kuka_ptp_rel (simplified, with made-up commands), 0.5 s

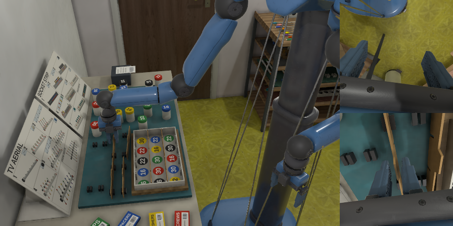R joints 30 22 68 0 -90 -90, 501 -461 61, 0 0 -100, -87 50 0, 21. L joints -3 -45 138 0 -93 0, 170 211 117, 0 0 -100, 5 100 0, 94. Torso joints 831. Base. Camera 885 564 1042, -44 -65 -62, -81 58 -3

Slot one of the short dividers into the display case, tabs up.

R: PTP_REL {A1 0.01, A2 0.03, A3 -0.07, A4 0.00, A5 0.03, A6 -0.01}
R: GRIP(0.2)
L: PTP_REL {A1 -0.08, A2 0.02, A3 0.00, A4 -0.01, A5 -0.03, A6 0.08}
